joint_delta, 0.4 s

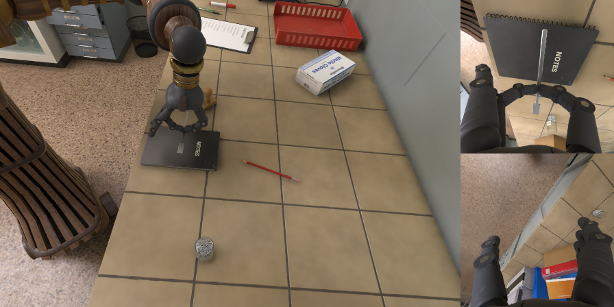R joints 113 -22 4 9 -115 -66, 662 22 374, 0 0 -100, 0 100 0, 126, tips 0 -75 145, 23 74 147, 0 74 147, -23 74 147. L joints 2 86 104 -84 85 65, 463 500 94, 9 -19 -98, 63 77 -9, 0, tips 0 12 129, 23 -84 143, 0 -6 131, -23 -79 145. Torso joints 720. Camera 879 290 636, -42 40 -81, 61 79 8

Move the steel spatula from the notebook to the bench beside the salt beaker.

R498500503499499500500 L594375461454590490500t500495497i500495497m500508495r500500500
